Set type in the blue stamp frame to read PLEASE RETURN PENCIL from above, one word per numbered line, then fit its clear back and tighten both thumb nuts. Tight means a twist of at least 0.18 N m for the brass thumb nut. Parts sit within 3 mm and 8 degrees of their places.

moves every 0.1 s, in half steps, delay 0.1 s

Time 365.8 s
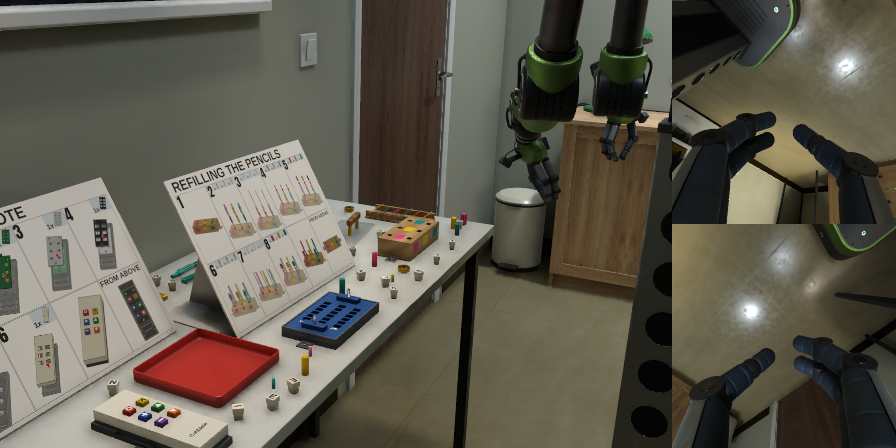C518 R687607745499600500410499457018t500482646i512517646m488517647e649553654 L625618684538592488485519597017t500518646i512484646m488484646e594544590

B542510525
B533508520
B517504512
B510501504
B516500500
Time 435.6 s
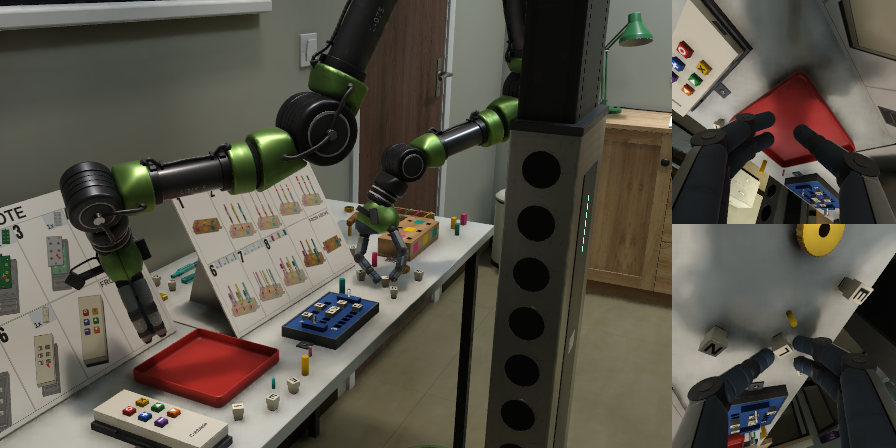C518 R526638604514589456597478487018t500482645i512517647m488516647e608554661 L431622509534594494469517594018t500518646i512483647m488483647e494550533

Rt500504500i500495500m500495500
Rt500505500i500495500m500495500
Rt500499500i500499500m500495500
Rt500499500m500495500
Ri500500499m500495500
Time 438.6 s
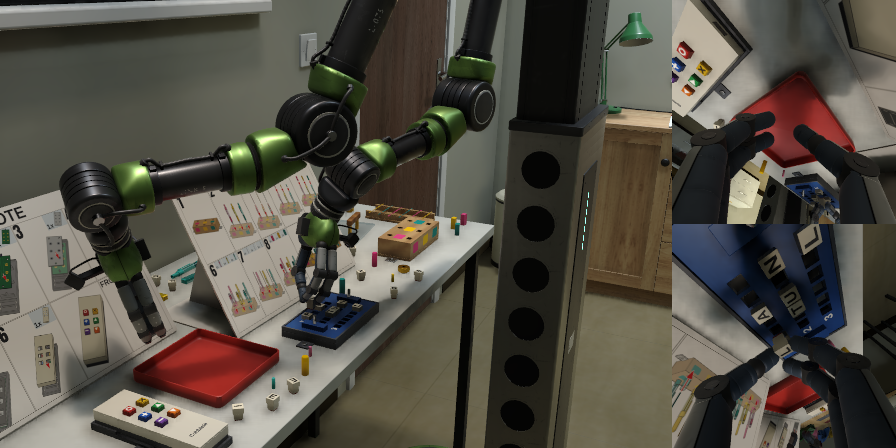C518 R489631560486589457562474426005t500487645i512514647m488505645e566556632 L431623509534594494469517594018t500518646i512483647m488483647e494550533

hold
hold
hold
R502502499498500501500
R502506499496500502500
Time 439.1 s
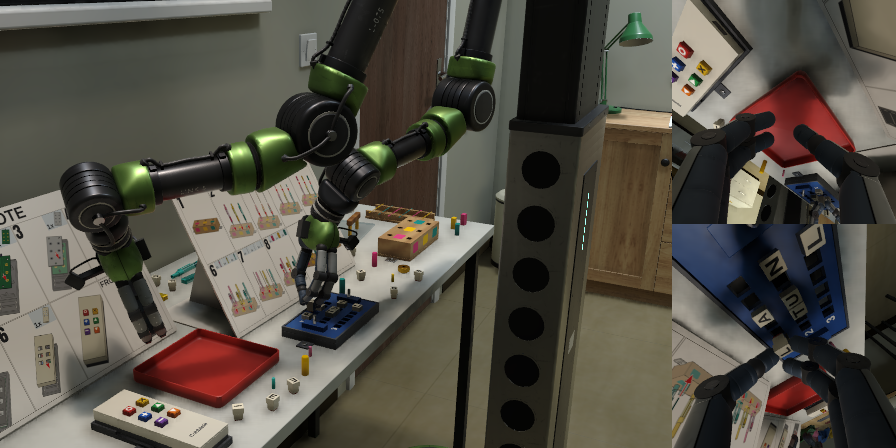C518 R489632560486589457562474426005t500487645i512514647m488505645e566556632 L431623509534594494469517594018t500518646i512483647m488483647e494550533

R502510499
R502510499496498502500
R503512501
R503512501
R503512501498500501500
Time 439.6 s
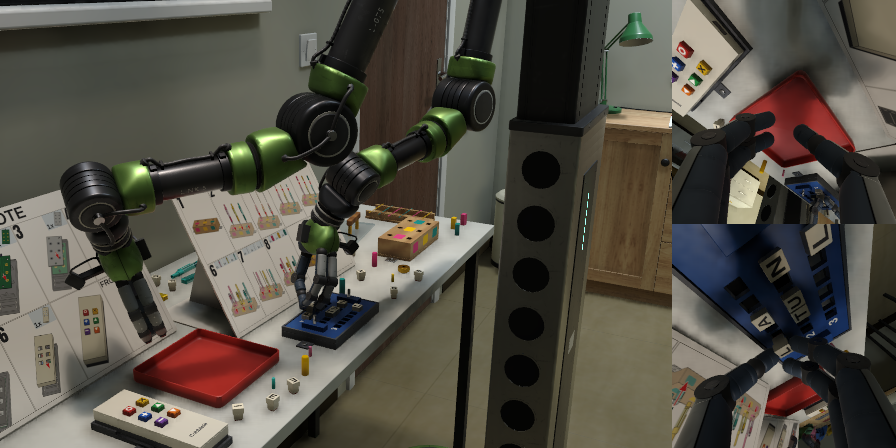C518 R489634559485588455563473427005t500487645i512514647m488505645e566556632 L431622509534594494469517594018t500518646i512483647m488483647e494550533

R503512501
hold
hold
hold
Rt500502499i500495498
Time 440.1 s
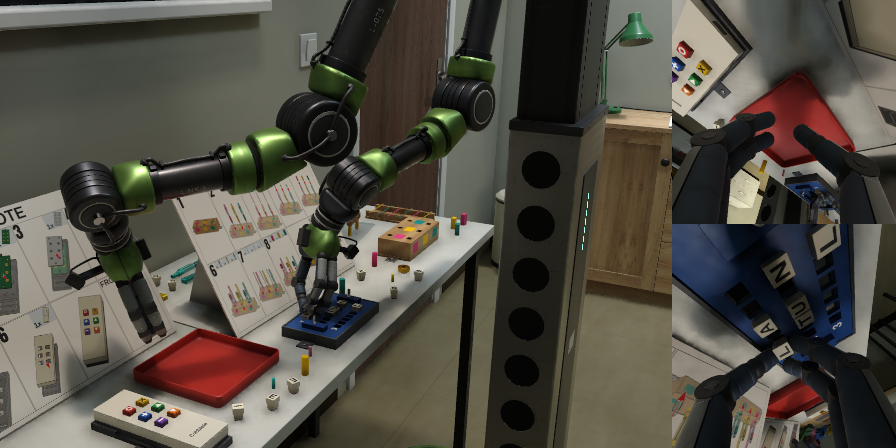C518 R489636559485587454563472427005t500487645i512514647m488505645e566556632 L431622509534594494469517594018t500518646i512483647m488483647e494550533

Rt500501500i500498500
Rt500499500i500501500m500501500
Rt500498500i500502500m500503500
Rt500496500i500503499m500504500
Rt500495500i500504499m500505500
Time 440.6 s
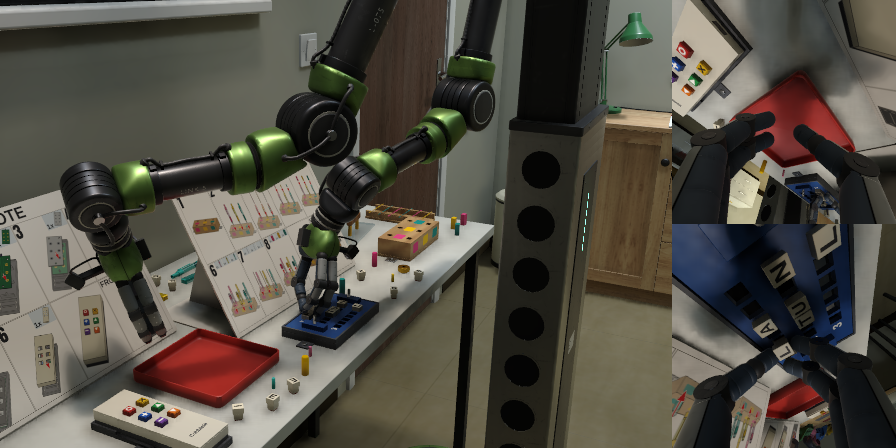C518 R489636559485587454563472427007t500486645i512515647m488506645e566556632 L431622509534594494469517594018t500518646i512483647m488483647e494550533

Ri500503500
Rt500495501m500502500
R503498501t500495501 L505498496500498500500
R503488501 L511498475499488503500
R503474507500502500500t500495501 L518498452500476504500
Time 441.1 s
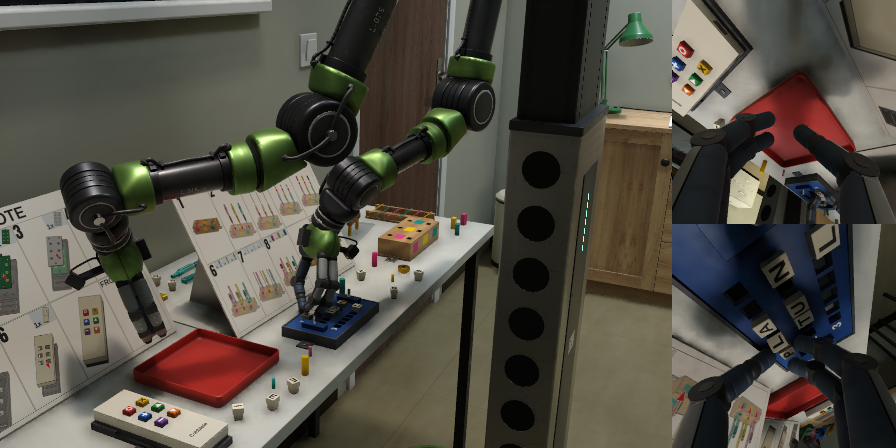C518 R489635559485587454563472427014t500483644i512519647m488510645e566556632 L431622508534594494469517593018t500518646i512483647m488483647e494550533

R511448533503508497500t500498501m500501500 L525498431500464504500
R520426568504516494500t500501500i500499500m500505501 L529498420500458504500
R532430607507524490500t500503500m500506501 L532496412500454504500
R540446634507526490500m500505502 L532496408500450504500
R543464650507528490500m500503501 L533496405499448503500
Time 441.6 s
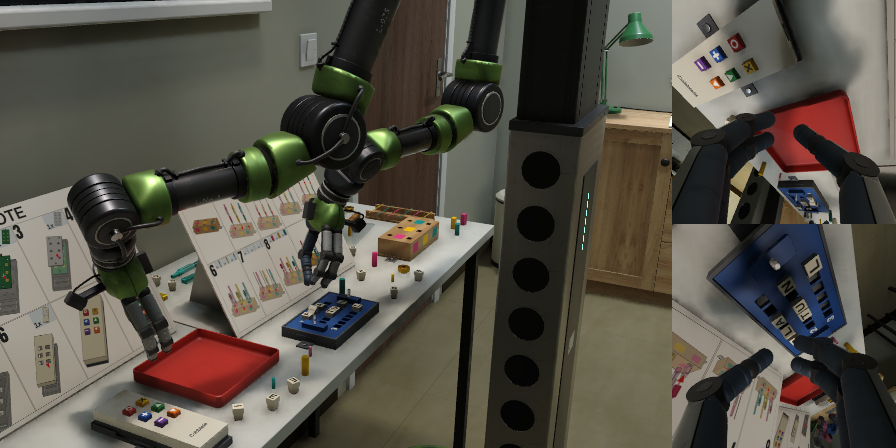C518 R493624571484589458554472421018t500481645i512518647m488514645e572558639 L436622494532595503445516582018t500518646i512483647m488483647e497550528

R544474656507528490500m500502501 L532498403498448501500
R544478656507528490500 L532498403500448500500
R545478655507528492500 L532498403500448500500
R545478655507530492500 L533498405501448497500
R546478657507530492500 L531498411501452497500
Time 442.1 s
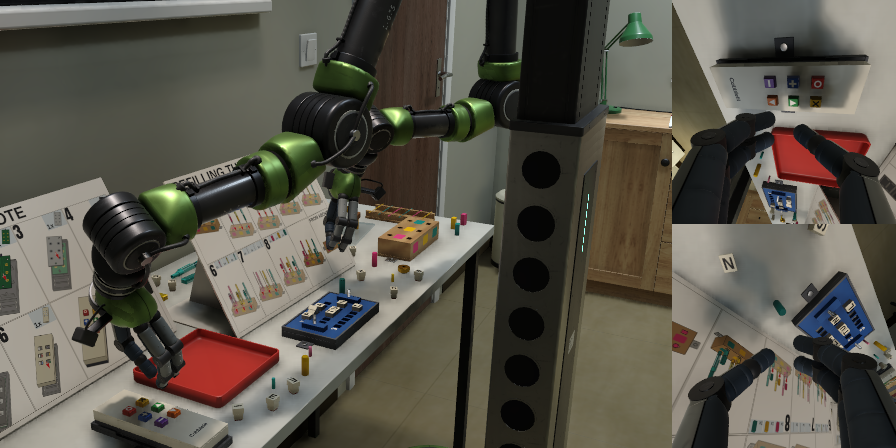C518 R501619603482592465536473411018t500482645i512518647m488517647e588558653 L442622474528595515418515556018t500518646i512483647m488483647e499547518

R544480658507530492500 L528498423501460497500
R541484660507530492500 L523498436501468497500
R530488660508530494500 L519498451501478497500
R518494662508530494500 L514498465499486498500
R502500662509530496500 L510498478
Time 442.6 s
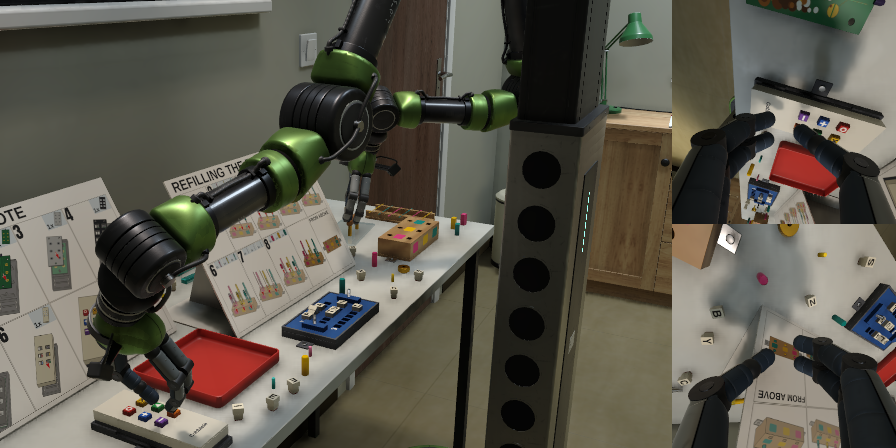C518 R509615635481594472515475404018t500482645i512518647m488517647e605555655 L447622460525594523407517533018t500518646i512483647m488483647e498542508

R490508663509530496500
R481514663509530496500 L501498497
R474518662507530497500
R469518662507530497500
R467518663508530498500
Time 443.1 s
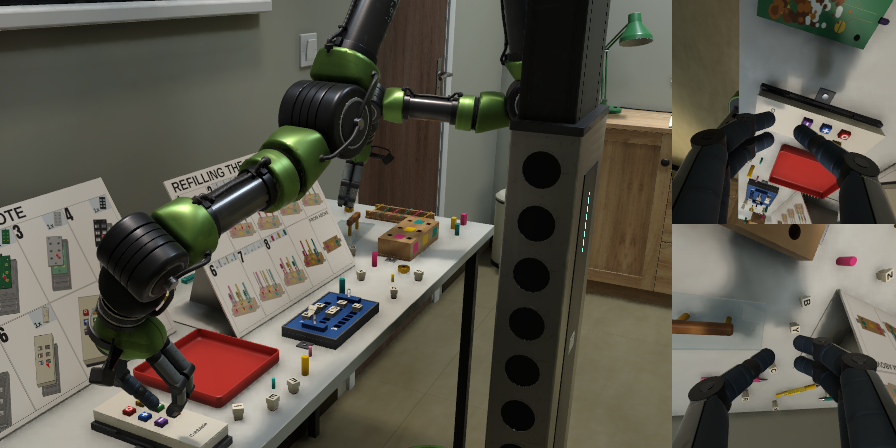C518 R506617668479596480494479403018t500482645i512518647m488517647e603556644 L447622457525594523407517532018t500518646i512483647m488483647e498541506

R468518665508532498500
R470518664508532498500
R469518662508532498500
R469518662508530498500
R469520662508530498500
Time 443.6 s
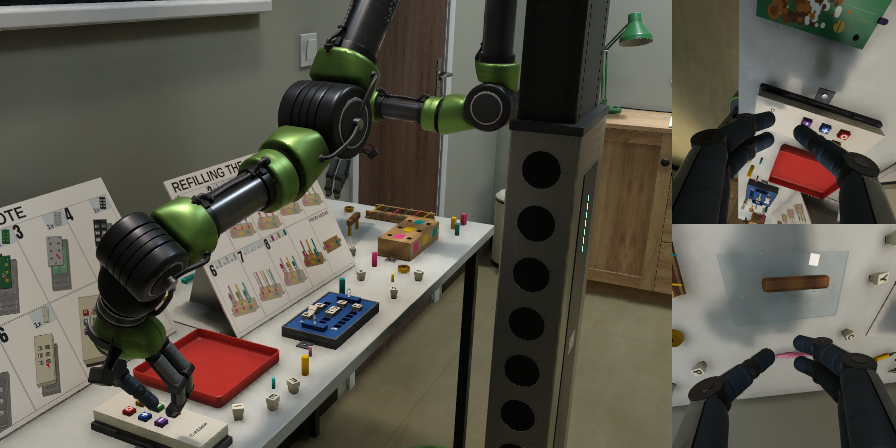C518 R500621701477597489472482405018t500482645i512518647m488517647e584558646 L447622457525594523407517532018t500518646i512483647m488483647e498541506

R470524659506530499500
R472538645507530501500
R478552623505526502500
R486556584505520502500
R493548547504512500500
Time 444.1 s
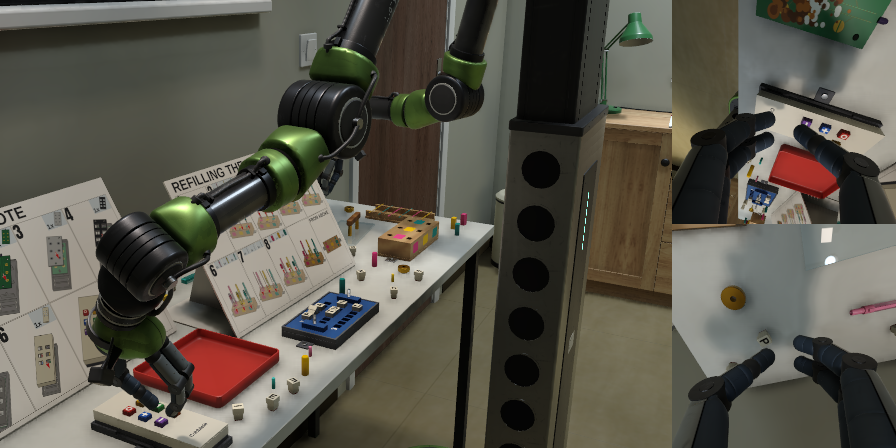C518 R494629731476597497454485412018t500482645i512518647m488517647e566556661 L447622458525594523407517532018t500518646i512483647m488483647e498541506

R498530519
R501514506
hold
hold
hold
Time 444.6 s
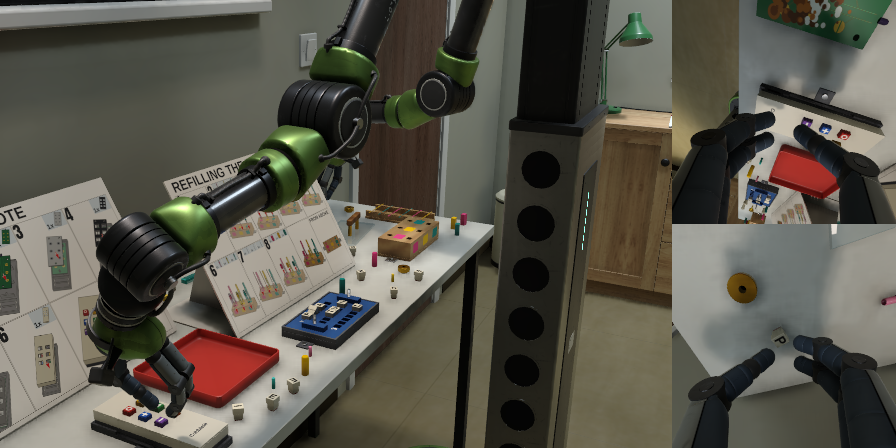C518 R493634734476597499451487414018t500482645i512518647m488517647e561555665 L447622457525594523407517532018t500518646i512483647m488483647e498541506

R501508502
R501516502
R503524501
R503526501
R503520501
hold
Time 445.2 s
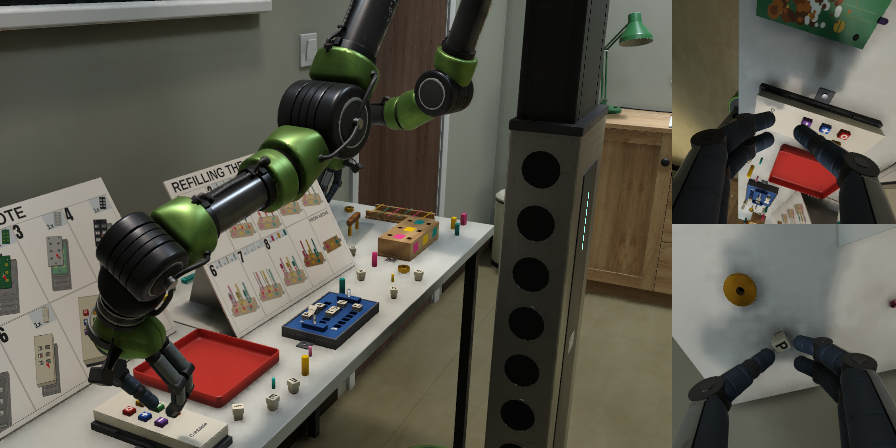C518 R493637734476597499451487414018t500482645i512518647m488517647e560554666 L447622457525594523407517532018t500518646i512483647m488483647e498541506

hold
hold
hold
Rt500504500i500494499m500495500
hold
Rt500504500i500494500m500495500
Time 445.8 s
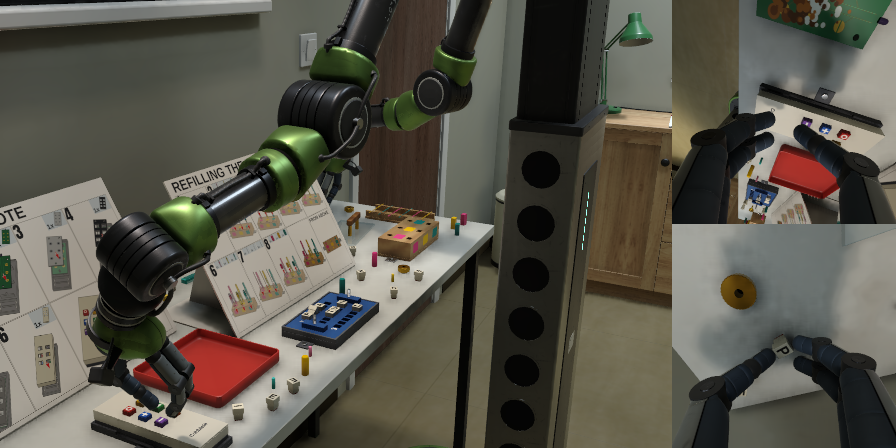C518 R493639734476597499451487414014t500484645i512516647m488515647e560554667 L447622457525594523407517532018t500518646i512483647m488483647e498541506

Ri500498500m500495500
Rt500499500i500501500m500495500
Ri500500499m500495500
Rm500494500
Rt500503499i500497499m500499499
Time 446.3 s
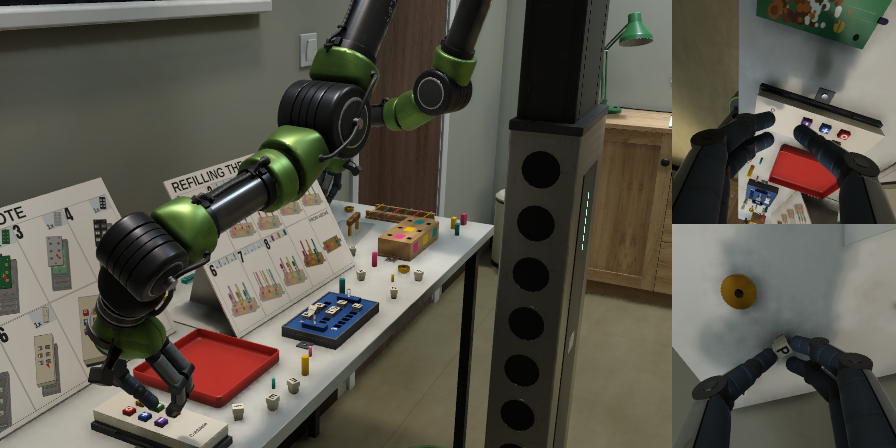C518 R493639734476597499451487414010t500484646i512514647m488508647e560554667 L447622457525594523407517532018t500518646i512483647m488483647e498541506

Rt500506498i500495499m500498498
hold
Rt500504499
Ri500495498
hold
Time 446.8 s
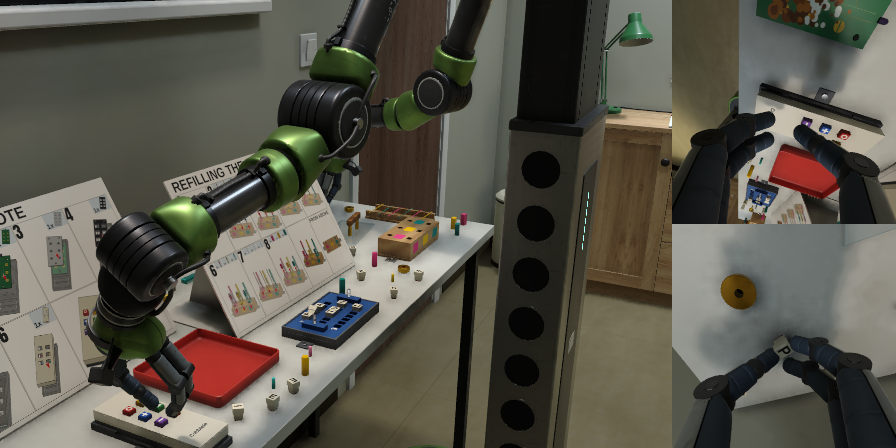C518 R493639734476597499451487414006t500487645i512514647m488505645e560554667 L447622457525594523407517532018t500518646i512483647m488483647e498541506

hold
R503492501
R503482501
R506456484501510502500
R509424458503528501500
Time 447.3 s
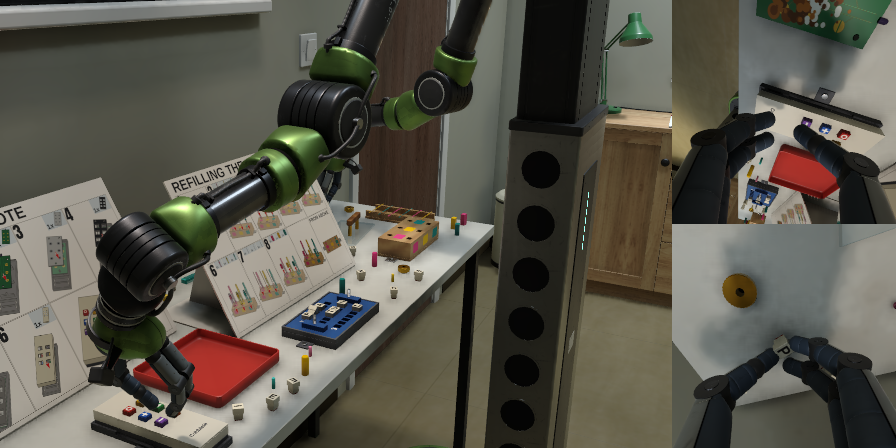C518 R493637734476597499451487414006t500487645i512514647m488505645e560554666 L447622457525594523407517532018t500518646i512483647m488483647e498541506

R519412416501544502500
R527426382497550499500
R536452353494550501500
R537472342492550502500
R539482337491548504500
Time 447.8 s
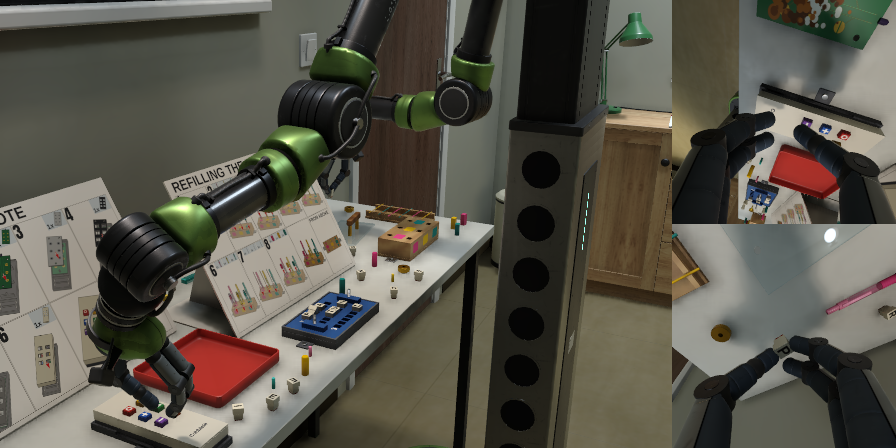C518 R497623714476597507428486432006t500487645i512514647m488505645e569557656 L447622457525594523407517532018t500518646i512483647m488483647e498541506

R539486337492548506500
R540486334492546510500
R540486334491546515500
R543486335489544518500
R543486335486542522500
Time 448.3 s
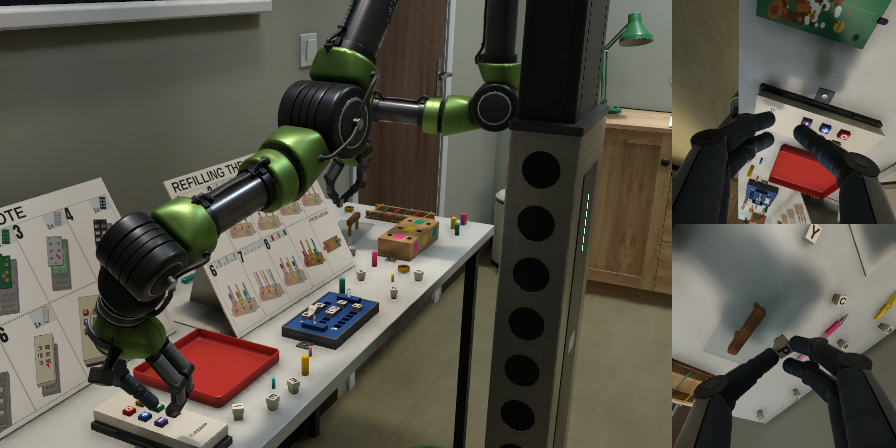C518 R504620680472595511411478461006t500487645i512514647m488505645e586558647 L447622457525594523407517532018t500518646i512483647m488483647e498541506

R541486336481542522500
R539486337479542521500
R534488336474544516500
R530492336473546508500
R520498334473546499500
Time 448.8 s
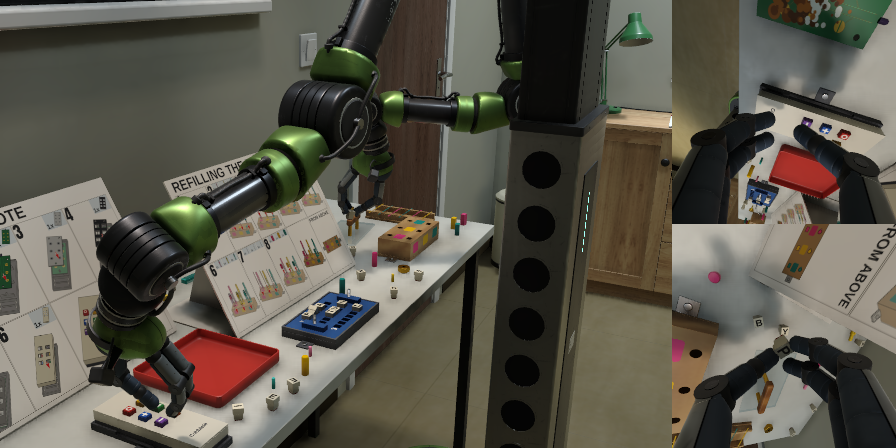C518 R510617646461592511408462493006t500487645i512514647m488505645e601556650 L447622457525594523407517532018t500518646i512483647m488483647e498541506

R510504332475548489500
R499510331481548482500
R489512329488546475500
R485516329495544469500
R482516328501544469500
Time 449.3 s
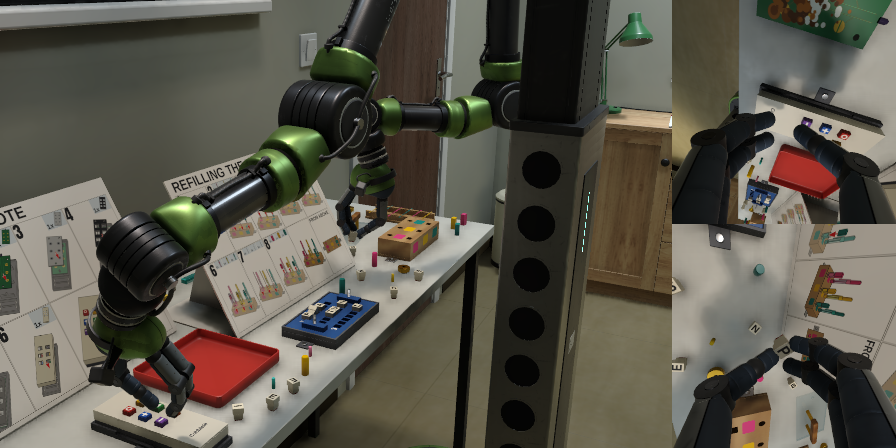C518 R511618612473596512409471528006t500487645i512514647m488505645e589558652 L447622457525594523407517532018t500518646i512483647m488483647e498541506

R480516328504544471500
R480516328508546474500
R481516330509546481500
R483516329509548485500
R483520336507548492500
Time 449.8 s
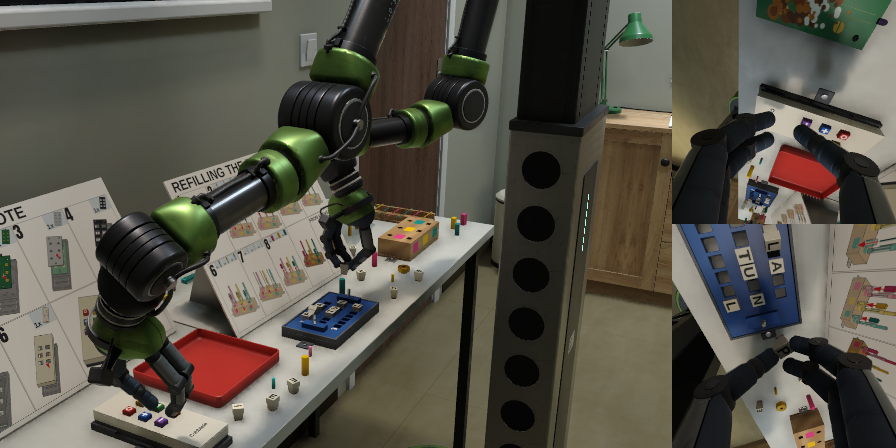C518 R506622577496597522418484555006t500487645i512514647m488505645e562555633 L447622457525594523407517532018t500518646i512483647m488483647e498541506

R485528344504548498500
R488534373502542504500
R495536412501532506500
R500532452500522504500
R502528479
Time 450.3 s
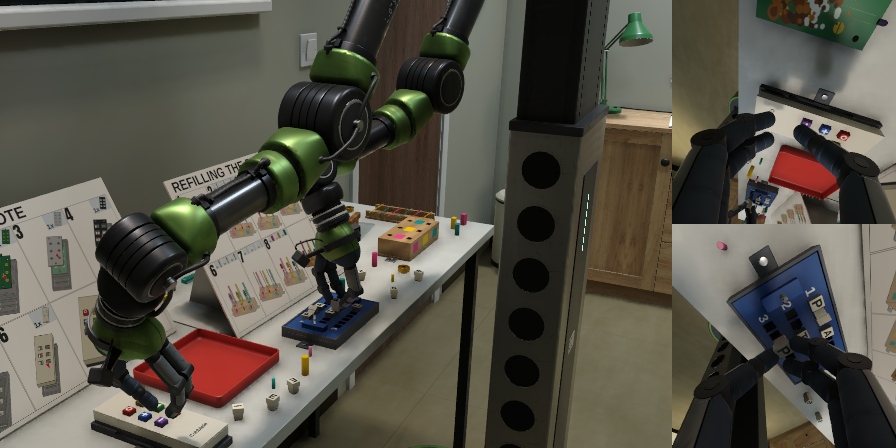C518 R503629551504596526437482576006t500487645i512514647m488505645e546543611 L447623457525594523407517532018t500518646i512483647m488483647e498541506

R502518495
hold
R502502499
hold
hold
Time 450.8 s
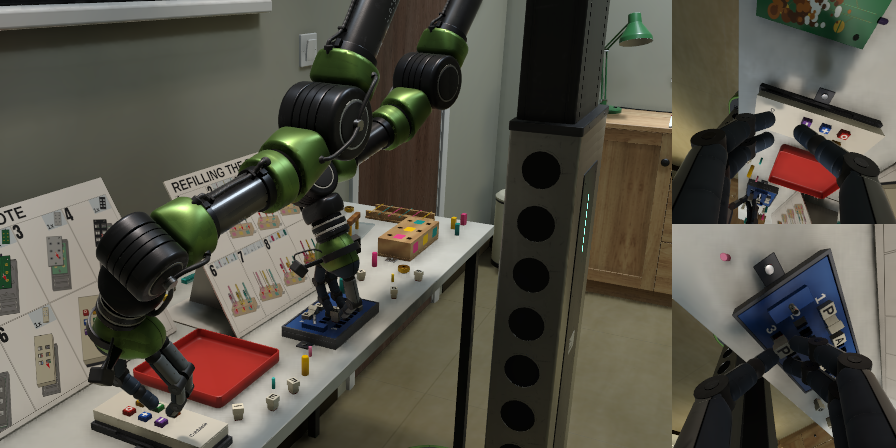C518 R503632549504597526440482578006t500487645i512514647m488505645e544541608 L447622457525594523407517532018t500518646i512483647m488483647e498541506

hold
Rt500502500i500494498
R503502503
R505504502497498499500
R505508502
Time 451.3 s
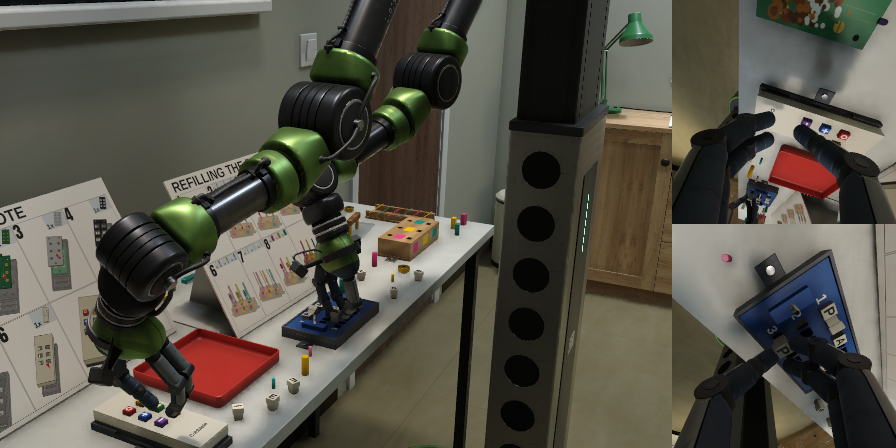C518 R503632549504597525440482578006t500486646i512513647m488505645e544541608 L447622457525594523407517532018t500518646i512483647m488483647e498541506

R505508502498498496500t500504498
R505510502
R505510502
R503512503
R503510501
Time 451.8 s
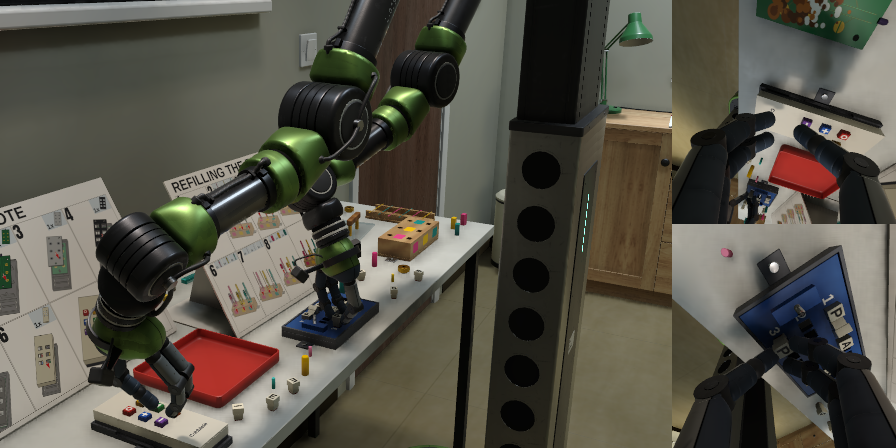C518 R504634549505597525439484577006t500486645i512513647m488505645e543540607 L447623457525594523407517532018t500518646i512483647m488483647e498541506

R503506501
R503502501
hold
hold
Rt500502499i500496498
